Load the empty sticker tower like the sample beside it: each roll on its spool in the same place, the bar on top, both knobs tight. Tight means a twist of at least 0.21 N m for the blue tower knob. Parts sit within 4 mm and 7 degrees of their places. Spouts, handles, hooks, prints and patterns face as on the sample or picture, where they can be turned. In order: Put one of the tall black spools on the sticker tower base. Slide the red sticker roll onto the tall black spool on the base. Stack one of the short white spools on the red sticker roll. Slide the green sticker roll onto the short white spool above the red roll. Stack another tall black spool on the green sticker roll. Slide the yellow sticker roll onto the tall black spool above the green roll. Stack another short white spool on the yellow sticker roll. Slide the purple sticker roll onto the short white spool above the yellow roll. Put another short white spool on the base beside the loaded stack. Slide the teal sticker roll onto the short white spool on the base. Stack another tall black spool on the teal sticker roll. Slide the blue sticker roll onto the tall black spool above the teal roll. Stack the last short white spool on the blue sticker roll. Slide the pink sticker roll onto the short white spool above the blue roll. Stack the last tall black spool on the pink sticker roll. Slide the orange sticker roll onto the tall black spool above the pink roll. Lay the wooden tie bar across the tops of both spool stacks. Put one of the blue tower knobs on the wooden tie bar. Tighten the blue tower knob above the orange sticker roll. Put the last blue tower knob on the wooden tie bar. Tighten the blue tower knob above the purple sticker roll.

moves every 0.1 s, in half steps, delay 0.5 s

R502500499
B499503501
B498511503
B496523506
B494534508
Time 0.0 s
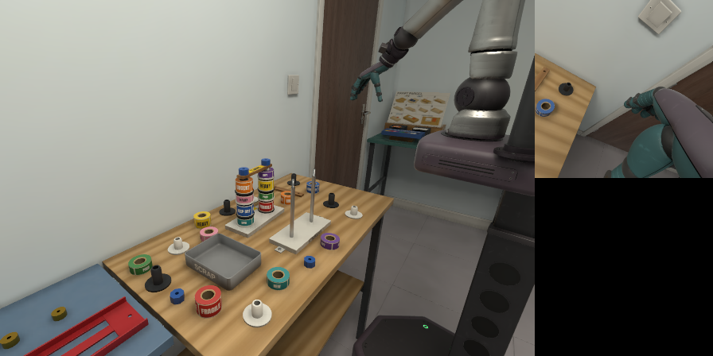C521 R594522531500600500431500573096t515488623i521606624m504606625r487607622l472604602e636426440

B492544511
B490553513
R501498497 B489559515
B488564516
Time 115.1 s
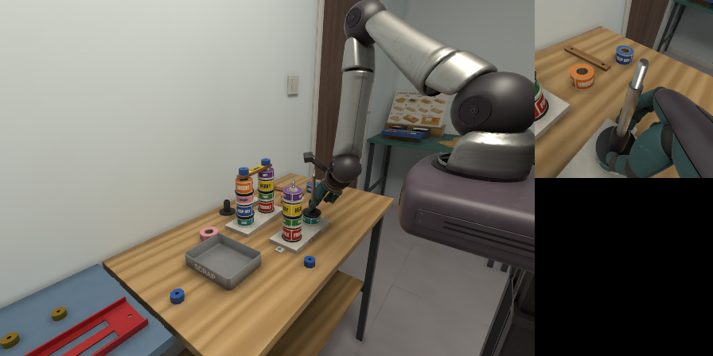C521 R535601455460590519540498592038t516520624i524574626m506573625r490542559l478541554e556472435

R559440496501524502500t500485500i500515500m500515500l501500501
R566438522501530502500r500499501
R561452561499534503500
R545476596499534503500
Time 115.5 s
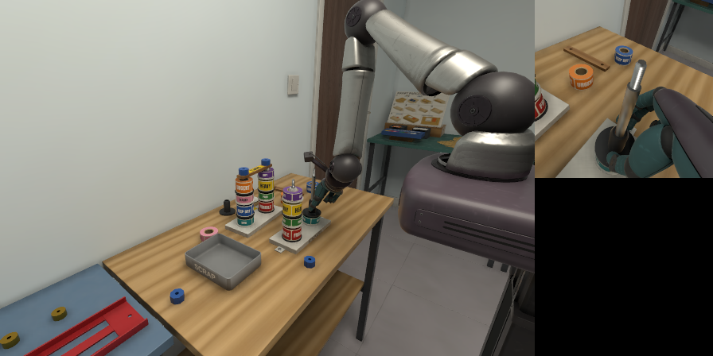C521 R535601455460590519541498591038t515520624i523573626m506573625r490541564l478540558e556471435

R528498619502536504500
R514514626502536504500
R505524626501536502500e490538528
R500526626501536502500e484548531
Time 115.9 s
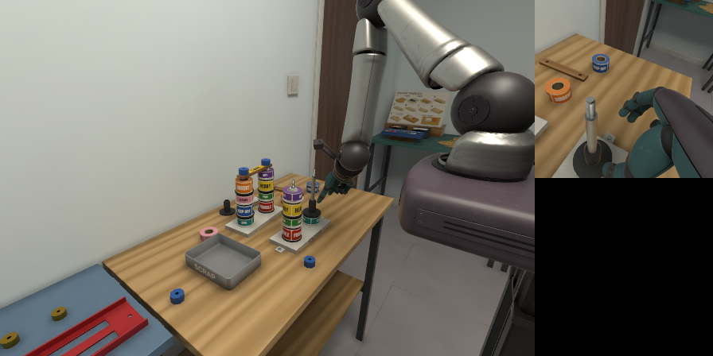C521 R545591456463589525553498585066t515506624i523587626m506587625r490541566l479540559e561462431

R497528625503536501500e484558535
R496530626504536503500
R495532624504536503500
R496532617503536501500
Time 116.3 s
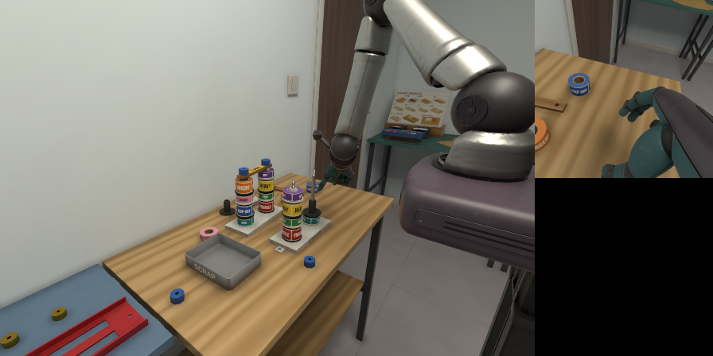C521 R550591477467588533570500571068t515505624i523588626m506588625r490540566l479540559e565460431

R497530607503532501500
R498526587501526502500
R499524564501520502500
R500516538503514501500
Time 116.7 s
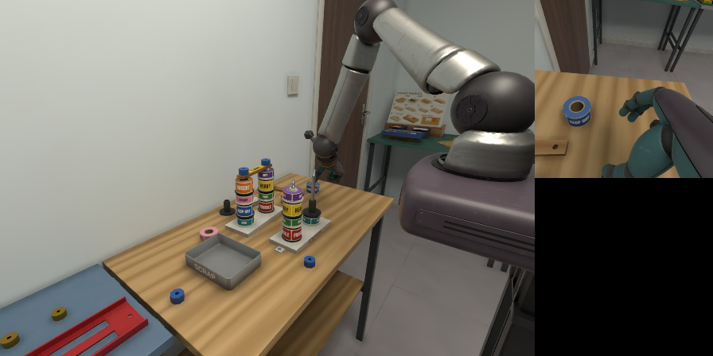C521 R549596500474588541584500554068t515505624i523588626m506588625r490540566l479540559e563470437

R499510516
R500502504
hold
hold
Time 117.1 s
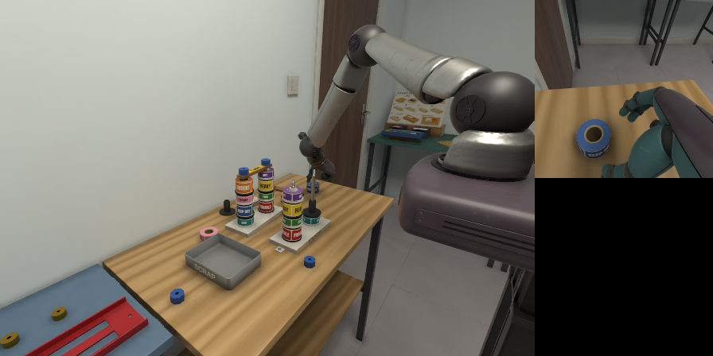C521 R549602519482587545593500537068t515505624i523588626m506588625r490540566l479540559e562483443

hold
hold
hold
R499496498
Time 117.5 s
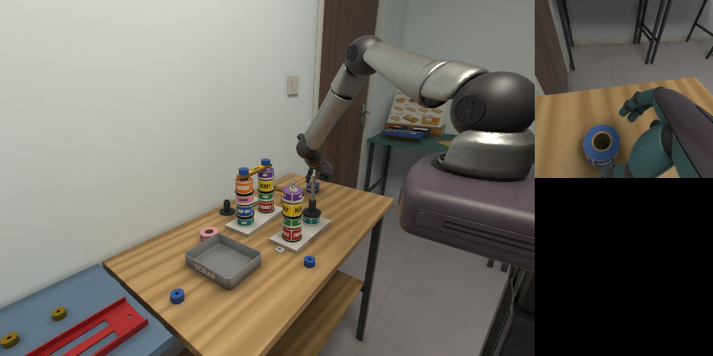C521 R549604522484587547594500533068t515505624i523588626m506588625r490540566l479540559e562489445

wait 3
R497516511
R491532522t500507500i500496500m500495500
R490550528
R491552525m500495500
R495542516t500505500i500496500m500495500
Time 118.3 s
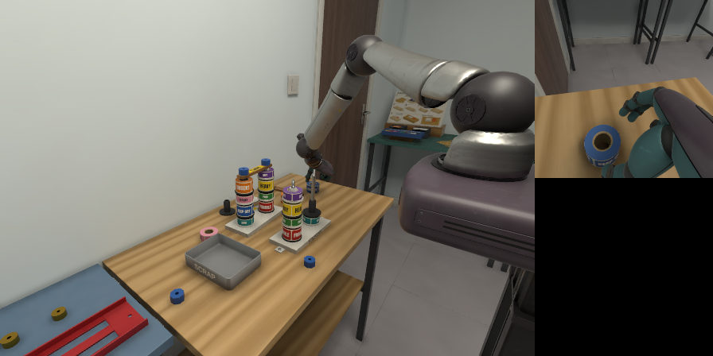C521 R548604522484587547594500533068t515505624i523588626m506588625r490540566l479540559e562489445

R497528508i500496500m500495500
Rt500504500i500496500m500495500
Rt500499500i500495500m500499500
R501502497i500495500
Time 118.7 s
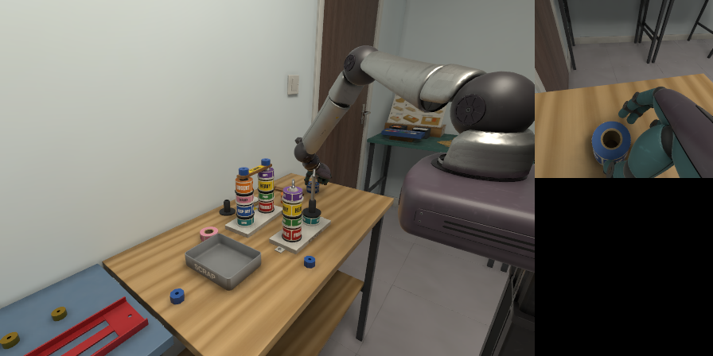C521 R547610526484587547594500533058t515511624i523585626m506584625r490540566l479540559e561495447

Rt500503500i500500499m500498500
Rt500510499i500499499m500496499r500500499l500500499
Rt501516498i499496499m500494498r500500497l500500497
Ri499493499m500493498
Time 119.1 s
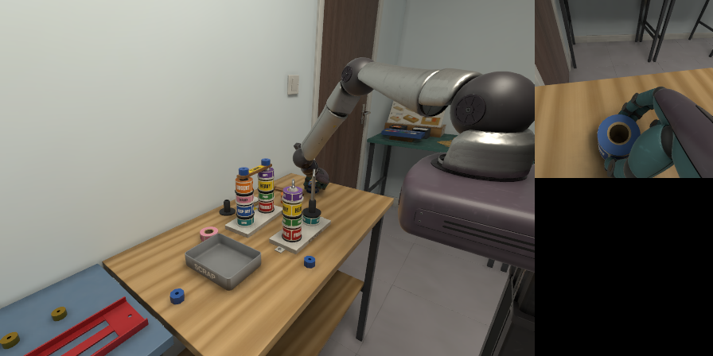C521 R546614528484587547594500533051t515514624i523580626m506579625r490540566l479540559e561502448

R501486497500496500500t500515498i499492499m500492498r500500497l501501498
R502468495500490500500m500492499r500500497l501501498
R501442484501480502500l501501498
R499422462500472500500i500493500r500500497l500500498
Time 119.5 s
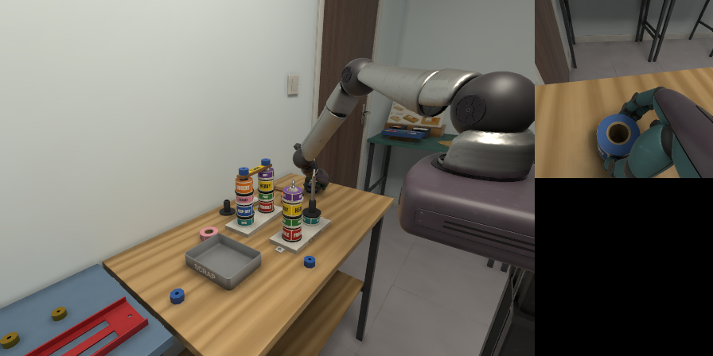C521 R546615528484587547594500533050t515514624i524580625m506579625r490540565l479540559e560502448

R495408442500464500500
R491404426500458500500t501515498r500501497l500500498
R490404415498454501500
R490406406498454501500
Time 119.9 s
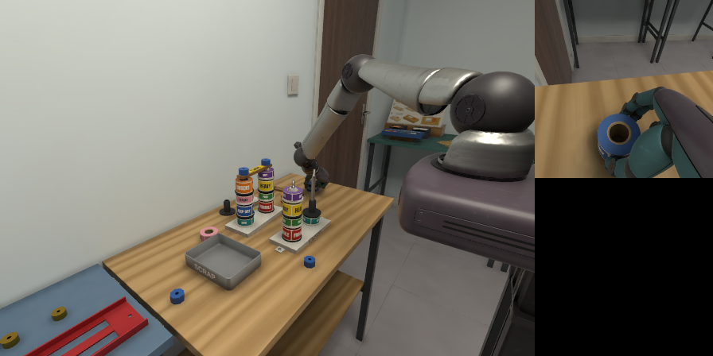C521 R546612527482587546593500537049t515515624i523579625m506578625r490540561l479541555e561500448

R490408404500454500500i499493499r500501498l500501498
R488412403500454500500
R487414401500454500500e556406439
R487416401499454498500t502515498r500502499e562412436
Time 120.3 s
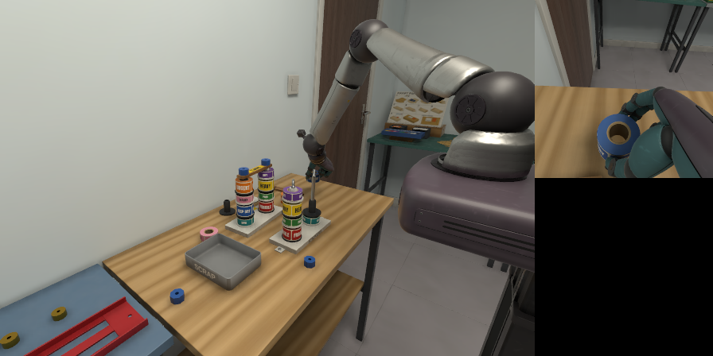C521 R545597518472586542583500556048t515515624i524579625m506578625r490541558l478541553e562480442

R486418399500454500500e563418431
R485422397500454500500e561426426
R484430391498452501500
R485436388500452500500
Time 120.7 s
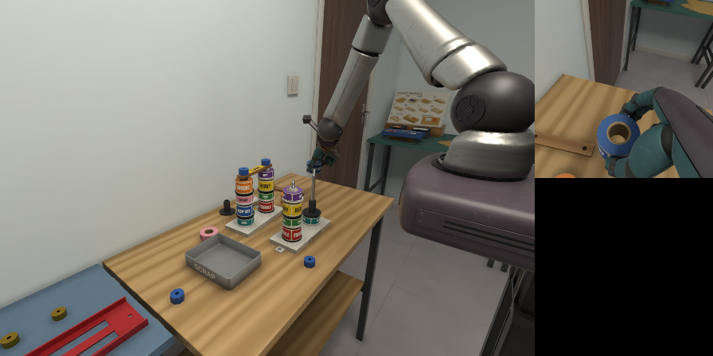C521 R542581501462587532564500577048t515515624i524579625m506578625r490542556l478542551e568460432

R483450389500454500500
R484468396500460500500
R485486411500466500500
R488496430498474501500
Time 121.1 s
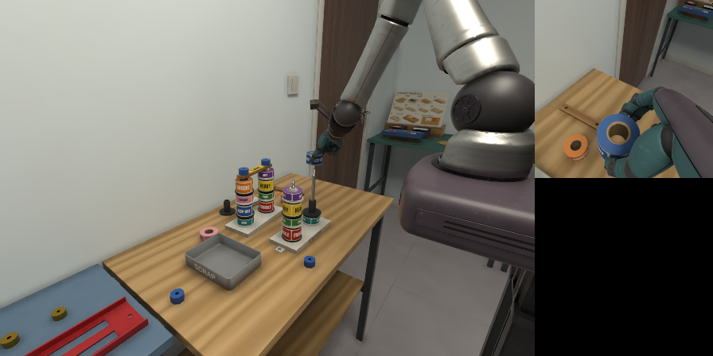C521 R539567482455587520540500592048t516515624i524579625m506578625r490543555l478542551e578445420

R492500454498482501500
R497502477
hold
hold
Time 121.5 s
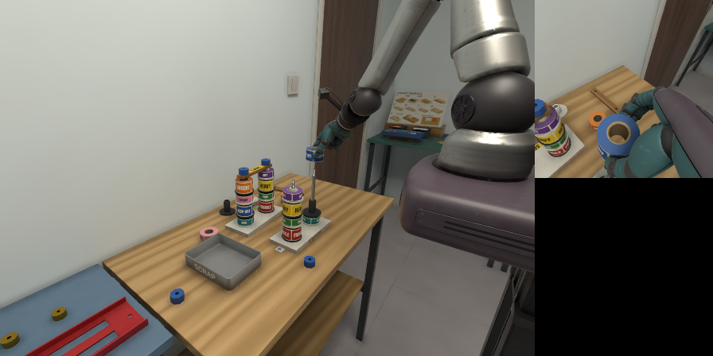C521 R536559463452587508515499599048t516515624i524579625m506578625r490543555l478542551e588436408

hold
hold
hold
hold
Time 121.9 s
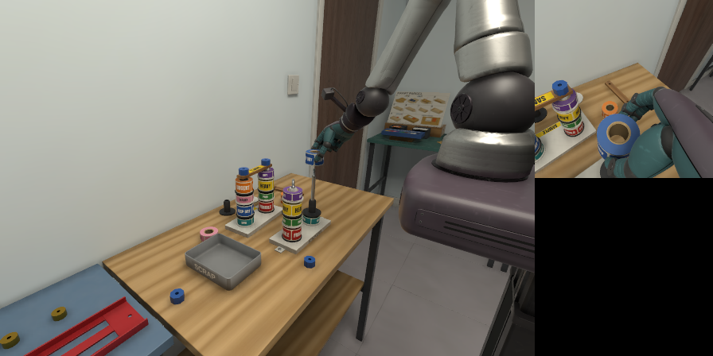C521 R535559455451587502505500600048t516515624i524579625m506578625r490543555l478542551e591435405

R503498501
hold
hold
R502500499
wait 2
R501520497502498499500
R503542496504498500500
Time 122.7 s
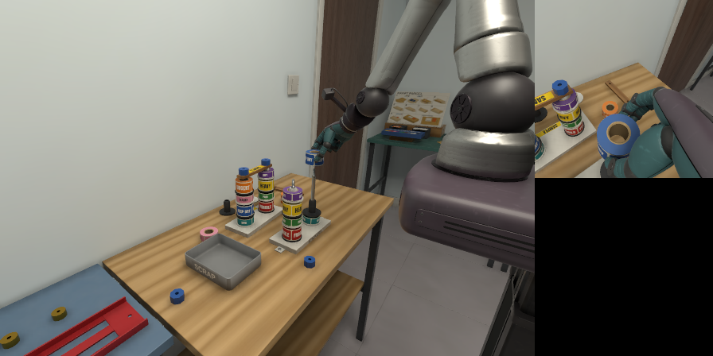C521 R535559455451587502505500600048t516515624i524579625m506578625r490543555l478542551e591435406

R504570498
R503584501
R503592501
R502594499
R503596496e491598595
R501592497e492600585
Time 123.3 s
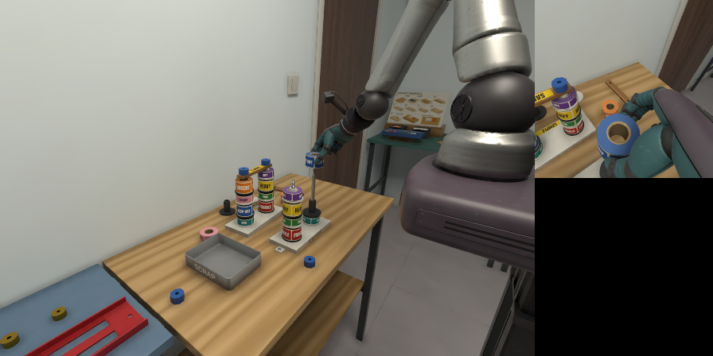C521 R535562455451587502504499600048t516515624i524579625m506578625r490543555l478542551e591438410

R502580499500500500500
R502564499
R502554499
R501548497
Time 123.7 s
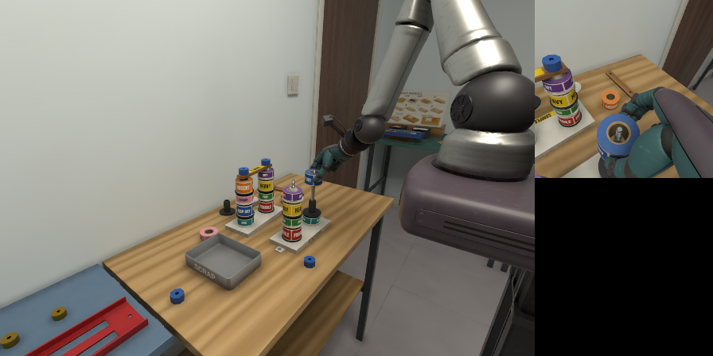C521 R535578455451587503504499600048t516515624i524579625m506578625r490543555l478542551e588451428

R502540499
R502530499t500511499i499495500m500494499
R501518497t500504500i500498500m500498500
R501510497t500499500i500501500m500501500
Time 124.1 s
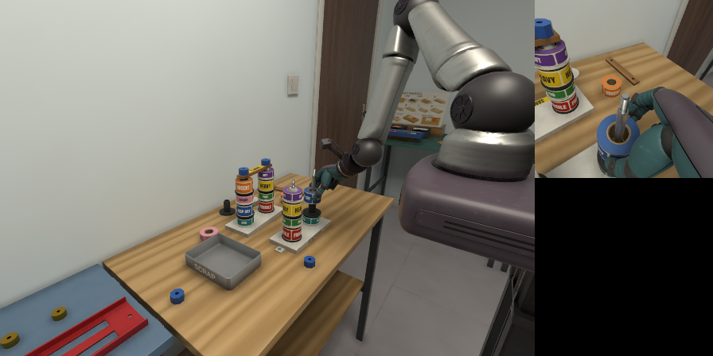C521 R535593455451587503503499600048t516515624i524579625m506578625r490543555l478542551e587467441

Rt500497500i500503500m500503500
Rt500495500i500505500m500505500
Rt500491500i500509500m500510500r500498504l500499504
Rt500493500i500506500m500507500r500499503l500499503
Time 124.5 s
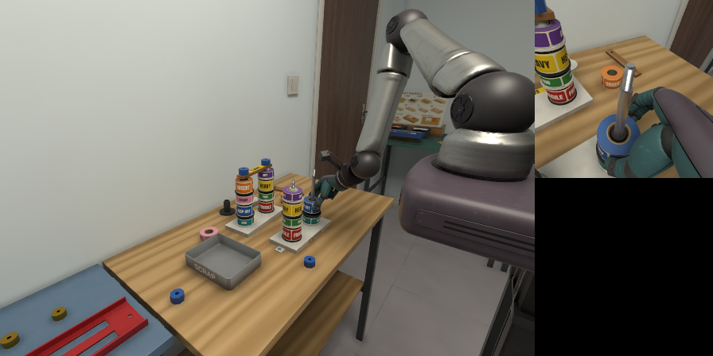C521 R535600455451587503503499600049t516515624i524579625m506578625r490543555l478542551e586475445

Rr500498506l501498505
R504496498t499499500r500499503l500500503
R520490499500496500500l500500503
R540482499500492500500r500500502l500500503
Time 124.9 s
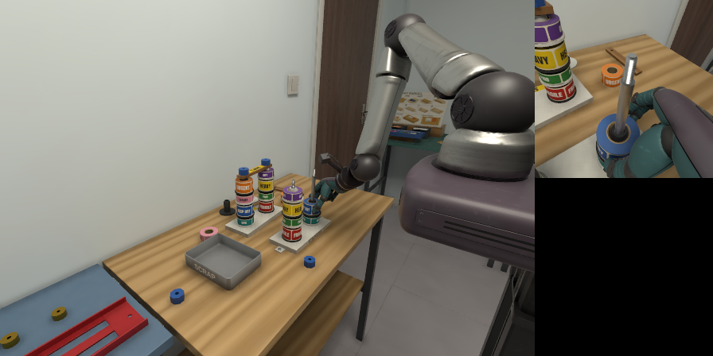C521 R535602455451587503503499600055t516511624i524582626m506581626r490543555l478542551e585477446

R565466509500486500500l500500502
R574454520500482500500t500506500i500495500m500494500r500499504l501499502
R541448549500480500500t500512500i500489500m500488500
R491452574500478500500t500512500i500489500m500488500
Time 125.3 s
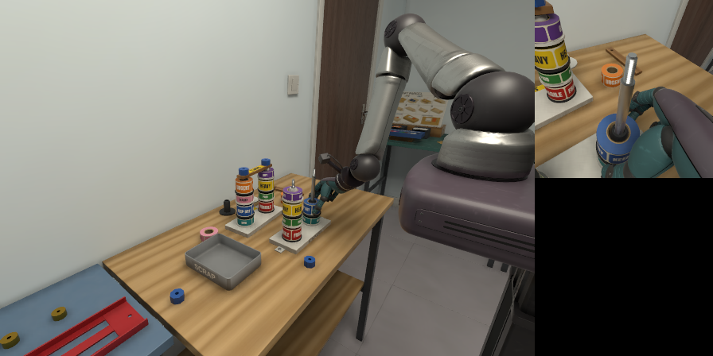C521 R535602455451587503503499600068t515505624i524588626m506588626r490541561l478540556e585477446

R441462589500476500500t500510500i500494500m500494500
R412472591500476500500t500503500i500495500m500496500
R398480587500476500500t500502500
R394486582500476500500i500498500
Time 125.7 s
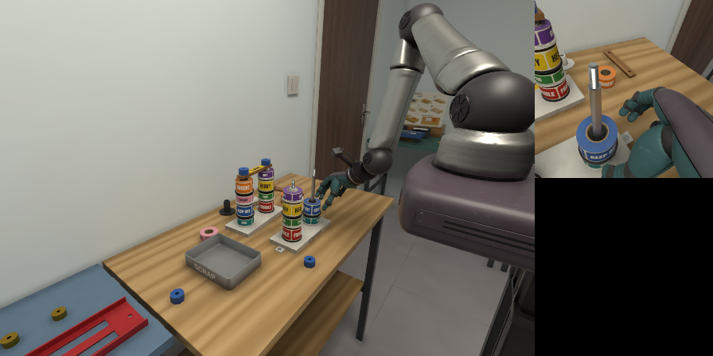C521 R544597457451587499496499600066t515506624i524587626m506587626r490541564l478540559e596470443

R395488579498476501500t501507499i500496499m500496499r500501499l500500499
R394488578498476501500t500502500i500499500m500499500r499500500l500500501
R394488578501478502500
R392490579501478502500m500502500r500500501
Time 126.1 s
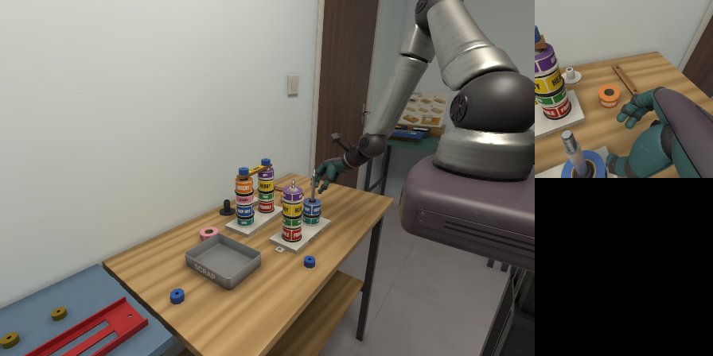C521 R538590470451587492482499598042t515518625i524576626m506575626r490540566l479539559e599464439

R392496579501476502500t500499500m500501500
R395504579500476500500
R398520578500478500500l500500499
R406538571501478502500
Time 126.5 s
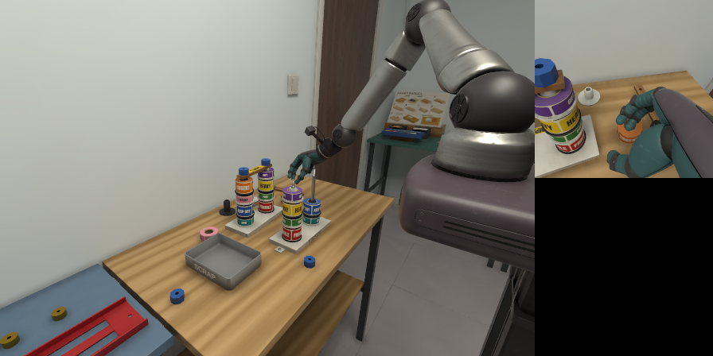C521 R519588485453587484468500595034t515522624i524572625m506572625r490540565l479539559e596471443

R426562552501480502500
R451576537501482502500
R475574517501486502500
R489560506501490502500
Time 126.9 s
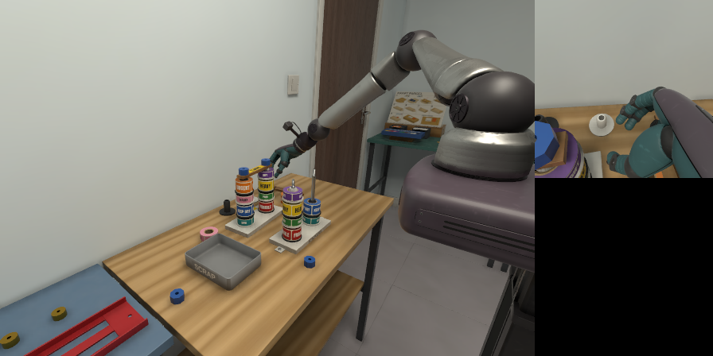C521 R500587498456587477454500589037t515521624i524573626m506573625r490540566l479539560e596489451

R497534499
hold
R501502497502498499500
hold
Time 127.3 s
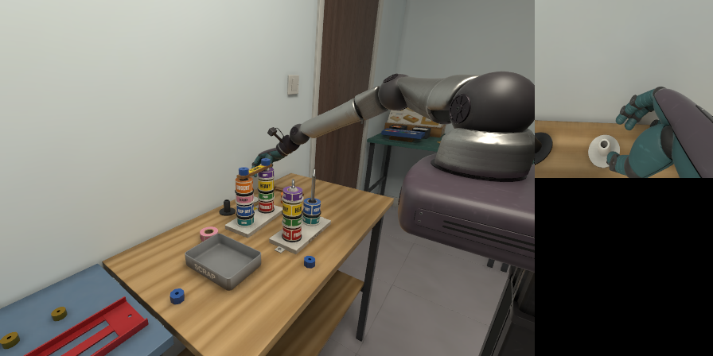C521 R486596509459587471443501582037t515521624i524573626m506573625r490540566l478539559e589515454

hold
hold
hold
hold
